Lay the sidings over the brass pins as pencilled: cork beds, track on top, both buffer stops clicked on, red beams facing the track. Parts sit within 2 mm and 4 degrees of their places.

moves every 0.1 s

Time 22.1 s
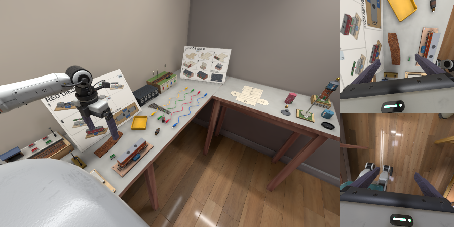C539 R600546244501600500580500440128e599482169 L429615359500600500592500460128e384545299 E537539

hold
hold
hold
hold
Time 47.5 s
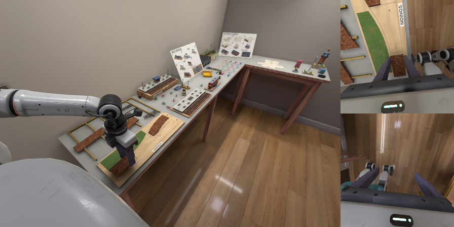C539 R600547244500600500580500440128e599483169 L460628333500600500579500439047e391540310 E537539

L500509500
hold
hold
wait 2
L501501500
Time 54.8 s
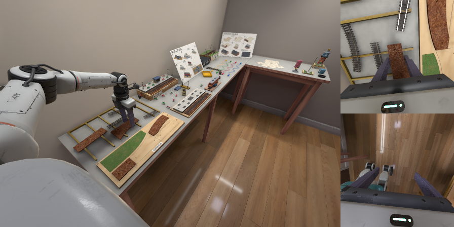C539 R600547244500600500580500440128e599483169 L445635396500600500580500440054e417541331 E537539

hold
L500491500
L500482499500501500500
L502476496500508500500
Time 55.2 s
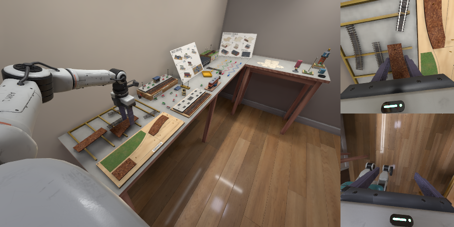C539 R600547244500600500580500440128e599483169 L445630396500600500579500438054e415540331 E537539

L505475491500518500500
L508482484500530500500
L511493479499539500500
L513499477499543500500e490497493
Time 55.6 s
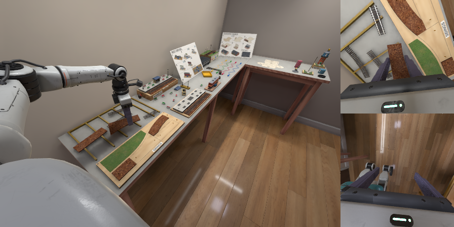C539 R600547244500600500580500440128e599483169 L449624388500600501540501409054e410538327 E537539

L513500476499544500500e491497493
L513500476500544500500e491499492
L512501476500544500500e492501493
L512500477499545500500e493501494
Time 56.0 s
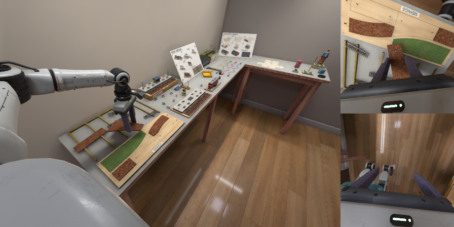C539 R600547244500600500580500440128e599483169 L454624378500600501474501403054e405538324 E537539

L513500477499545500500e495501496
L513500477499544500500e495500496
L512500476499544500500e496500496
L512500476499545500500e497500497
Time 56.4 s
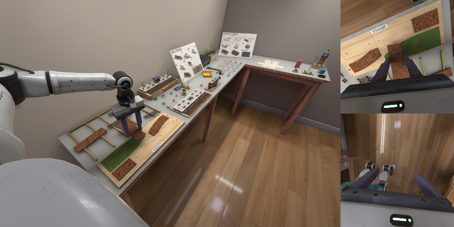C539 R600547244500600500580500440128e599483169 L460624368500600500419500441054e403538322 E537539

L513500477500545500500e497500498
L513500477500544500500
L513500476499544500500
L512500476499544500500
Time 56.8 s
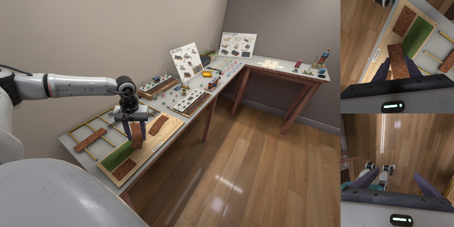C539 R600547244500600500580500440128e599483169 L466624357500600500400500505054e402538321 E537539

L512501477499544500500
L511505480500539500500
L510510483500532500500
L506515489500520500500
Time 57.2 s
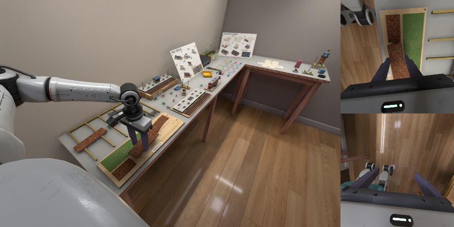C539 R600547244500600500580500440128e599483169 L470627349500600500417500556054e403539322 E537539

L502517496500508500500
L500511499
hold
L500500500
L500500500500500500500
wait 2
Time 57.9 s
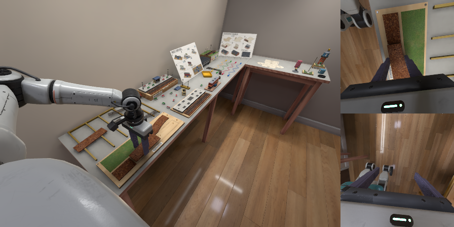C539 R600547244500600500580500440128e599483169 L470631349500600500419500559054e404539323 E537539

L499502500
L499503500
L500504499
L500505500
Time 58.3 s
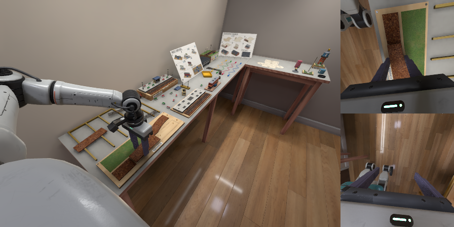C539 R600547244500600500580500440128e599483169 L470632348500600500419500559054e404540323 E537539

L500505500
L500504500
L500504500e501498502
L500505500e502497503
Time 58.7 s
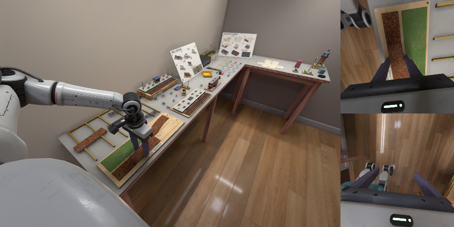C539 R600547244500600500580500440128e599483169 L470634348500600500419500559054e405540324 E537539

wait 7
L500501500
hold
hold
L499501500500500500510
L499501500500500500509
hold
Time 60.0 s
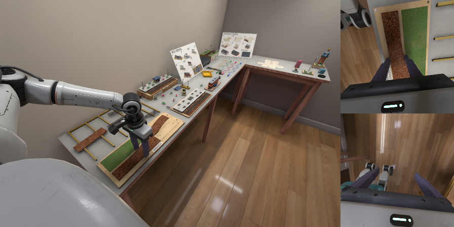C539 R600547244500600500580500440128e599483169 L470635349500600500419500558054e405539324 E537539

L500501500
hold
hold
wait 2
L500492500
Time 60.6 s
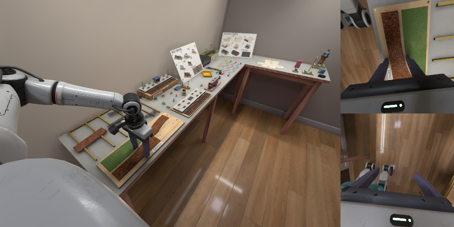C539 R600547244500600500580500440128e599483169 L470635348500600500419500558063e405539324 E537539

L499484500500499500500
L496477502500494500500
L491475504500487500500
L483482506500476500500
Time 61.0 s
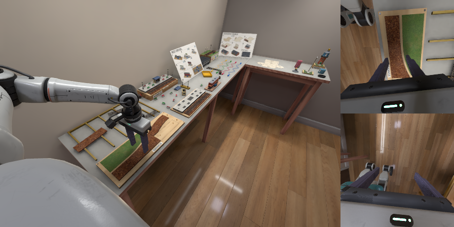C539 R600547244500600500580500440128e599483169 L468626349500600500413500550063e401538321 E537539

L476492509500466500500
L473499510500461500500
L473500511500460500500
L472500510499460500500
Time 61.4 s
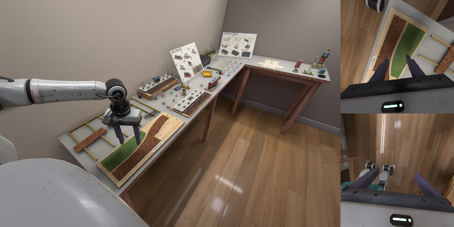C539 R600547244500600500580500440128e599483169 L457624353500600500400500497063e395539314 E537539

L472500510499460500500
L472501511500460501500
L472501511500460501500
L473500510500460500500
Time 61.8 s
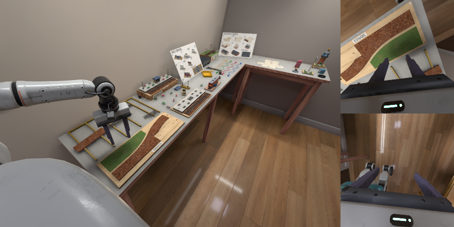C539 R600547244500600500580500440128e599483169 L445624358500600499420500440063e390540309 E537539

L473500510500460500500
L473500511500461501500e494504490
L473500511500461501500e495505490
L473500510501460500500
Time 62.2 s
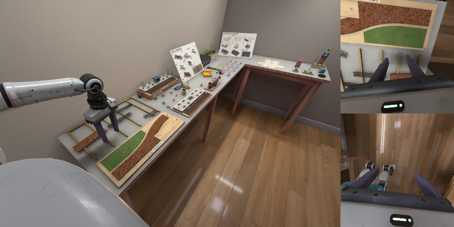C539 R600546244500600500580500440128e599483169 L433623362500600499469499405063e387541305 E537539

L473500510501460500500
L472500510500460501500
L473500511500460501500
L472500511500460500500
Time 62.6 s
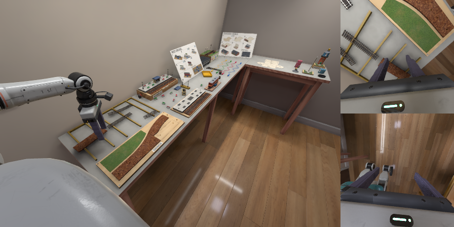C539 R600546244500600500580500440128e599483169 L421624367500600500529500404063e386541302 E537539

L473500510500461500500e499503496
L475500510500463500500e499504498
L477500509500467501500
L482501506500475501500
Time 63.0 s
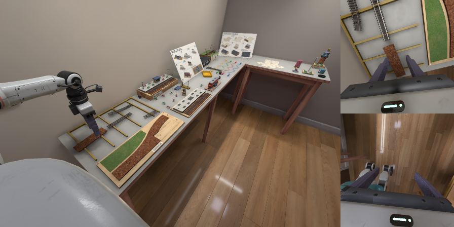C539 R600547244500600500580500440128e599483169 L409624371500600499576499435063e385542301 E537539

L489500504500484500500
L495500503501492500500
L499500501
hold
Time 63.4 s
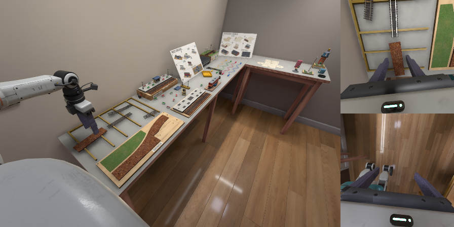C539 R600546244500600500580500440128e599483169 L406624372500600500585500447063e385542301 E537539

hold
hold
L503500505500500500495
L506500511
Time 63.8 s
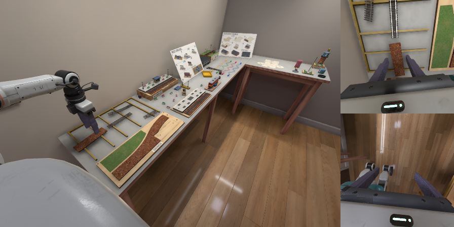C539 R600546244500600500580500440128e599483169 L407624374500600500585500447063e386542302 E537539

L509502516499499501500
L509505518
L507512514
L504517508
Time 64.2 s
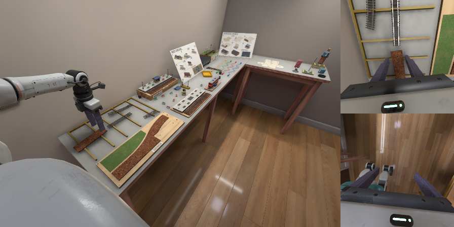C539 R600546244500600500580500440128e599483169 L410627380500600499585500448058e391540310 E537539

L502516504
L501513501
L500507500
hold
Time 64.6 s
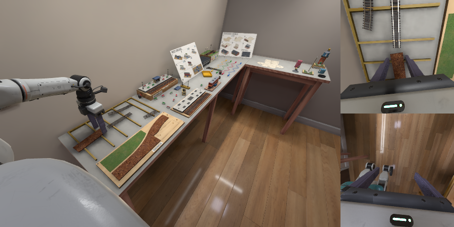C539 R600546244500600500580500440128e599483169 L411632381500600499585500448058e393540312 E537539

hold
L500500500
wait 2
L500504500501499500500
L500507500
L500507500
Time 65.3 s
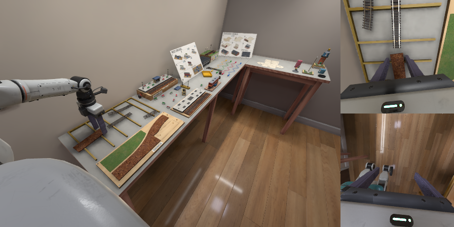C539 R600546244500600500580500440128e599483169 L411634381500600500586501449058e393540312 E537539

L500506501
hold
hold
hold
hold
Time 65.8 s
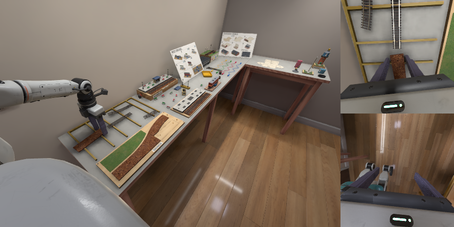C539 R600546244500600500580500440128e599483169 L411635381500600500586501449058e393540313 E537539

hold
L500500500500500499486
hold
L500500500500499500500
hold
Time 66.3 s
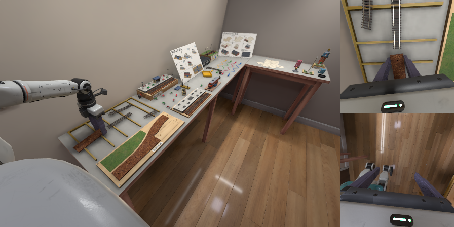C539 R600546244500600500580500440128e599483169 L411635381500600500586500449048e393540313 E537539

hold
hold
L500500500500501500494
hold
L500500500500500500500
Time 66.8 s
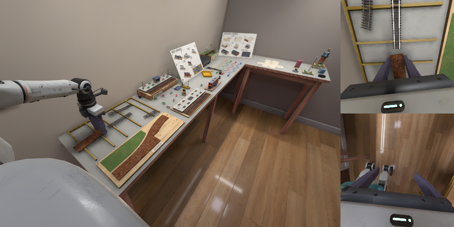C539 R600546244500600500580500440128e599483169 L411635381500600500586500449047e393540313 E537539

hold
hold
L500491500
L500481499
L502467499
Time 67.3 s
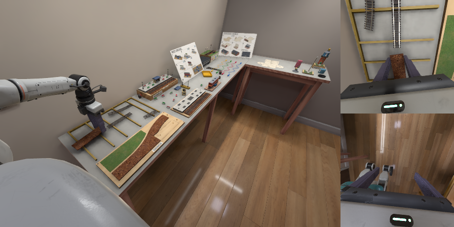C539 R600546244500600500580500440128e599483169 L411629381500600501586500449047e392540311 E537539

L506457497
L518462490
L532475482499502500500
L545488476499503500500
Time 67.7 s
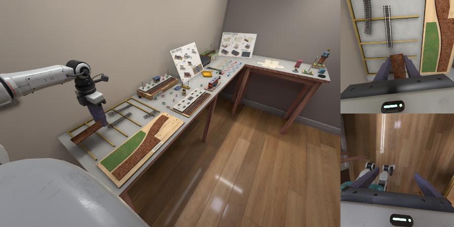C539 R600546244500600500580500440128e599483169 L421615375500600501585500447047e389540307 E537539

L552496472499503500500
L555500471499503500500
L556501470499503500500
L556501470499503499500
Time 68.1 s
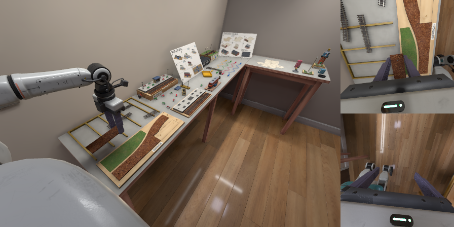C539 R600546244500600500580500440128e599483169 L445615363499600501583501444047e391539310 E537539

L555500471499503499500
L553500472e519495521
Re501499500 L548501474500502500500e521492521
L536501480500502499500e518494516
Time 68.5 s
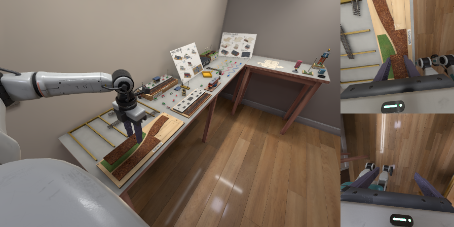C539 R600547244500600500580500440128e599483169 L467616351499600501580501441047e399538319 E537539

L524499488e512496510
L512500493499501499500
hold
hold
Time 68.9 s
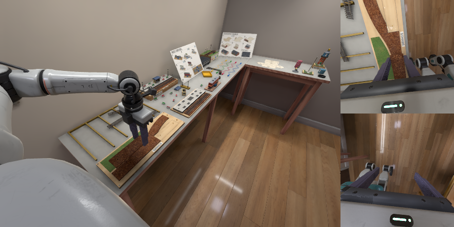C539 R600547244500600500580500440128e599483169 L472615349500600500580500440047e402536322 E537539

hold
hold
B501500500
B508500500
B519500500
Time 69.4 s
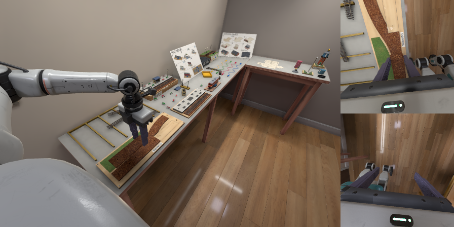C538 R600547244501600500580500440128e599483170 L472615349500600500580500440047e403536322 E537539

B532500500
B544500501
B554500501
B559500501
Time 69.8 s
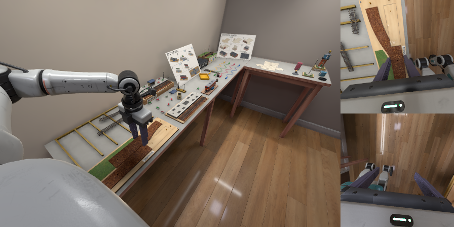C539 R600547244501600500580500440128e599483169 L472615349500600500580500440047e402536322 E537539

B562500501
B561500501
B558500501
B551500500
